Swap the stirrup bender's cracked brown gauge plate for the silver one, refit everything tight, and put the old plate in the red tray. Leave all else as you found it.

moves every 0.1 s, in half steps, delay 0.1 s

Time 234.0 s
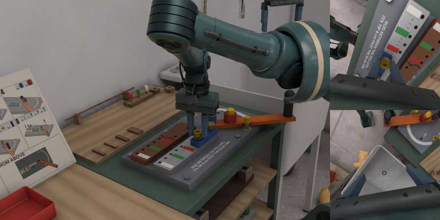C525 R596582577499600500404499474110e668539557 L519635493500600500414500551027e504540431

L497500497500620503500
L497500497501622501500
L497500497503622503500
L497500497503622503500
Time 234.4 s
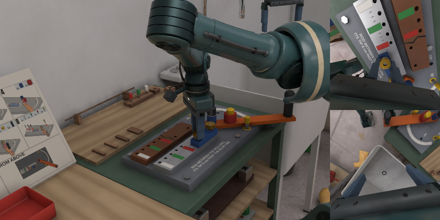C525 R596582576499600500404499474110e668539557 L519635492501600499483501599027e504541431

L499500499503622503500
L499500499501622501500
L497500500503622500500
L497500500503622500500
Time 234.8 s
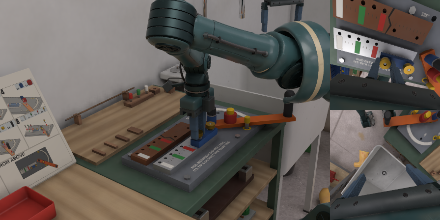C525 R596582576499600500404499474110e668539557 L519635492500600499565500576027e504541430

L497500500503614500500
L499500499503572500500
L500500500503526500510
L500498500501504499507
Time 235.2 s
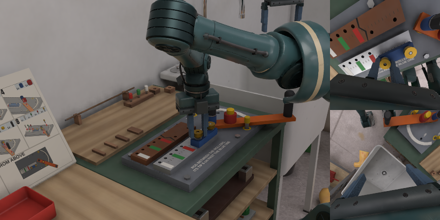C525 R596582576499600500404499474110e668539557 L518635492500600500598500522027e504541430

hold
L499500501
L499502501500492500500
L500500500500452500500
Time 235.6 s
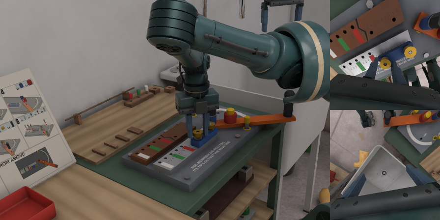C525 R596582576499600500404499474110e668539557 L518635492501600500598499522034e504541430

L500500500500408500500
L500500500500386500500
L500500500499382499500
L500500500499380499500
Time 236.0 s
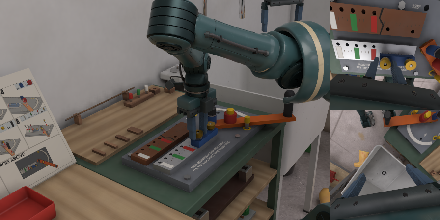C525 R596582576499600500404499474110e668539557 L518635492500600501564499577034e504541430

L500500500499380499500
L500500500499380499500
L500500500499380499500
L500500500497380500500e497504500
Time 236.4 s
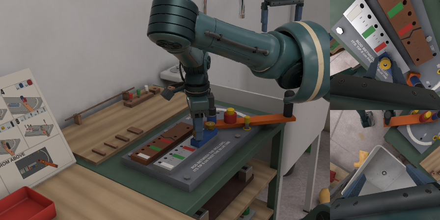C525 R596582576499600500404499474110e668539557 L518635492500600501482500598034e504540430

L500500500497382500500
L500500500499380499500
L500500500500380500500
L500500500500380500500
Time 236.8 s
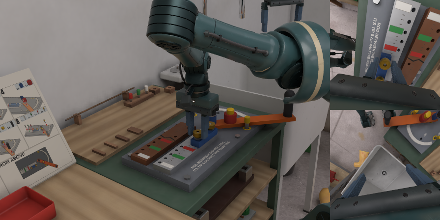C525 R596582576499600500404499474110e668539557 L518635492500600500413500549034e504540431

L500500500499380499500
L500500500499380499500
L500500500499380499500
L500500500499380499500
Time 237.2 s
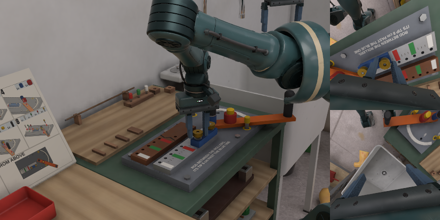C525 R596582576499600500404499474110e668539557 L518635492500600500403500476034e504539431

L500500500500382500500
L500500500500380500500
L500500500499380499500
L500500500499382499500
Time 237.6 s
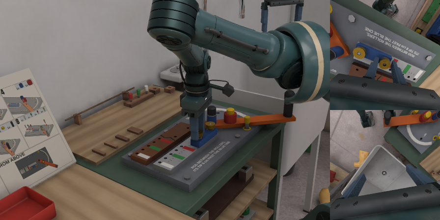C525 R596582576499600500404499474110e668539557 L518635492500600500457500410034e504538432

L500500500500382500500
L500500500500380500500
L500500500499388499500
L500500500499428499500
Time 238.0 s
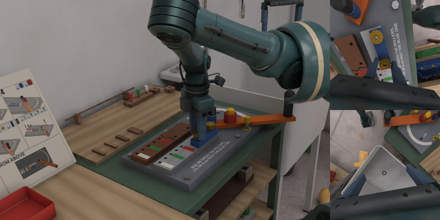C525 R596582576499600500404499474110e668539557 L518635492500600500550500413034e505537432

L500500500500472500466
hold
hold
hold
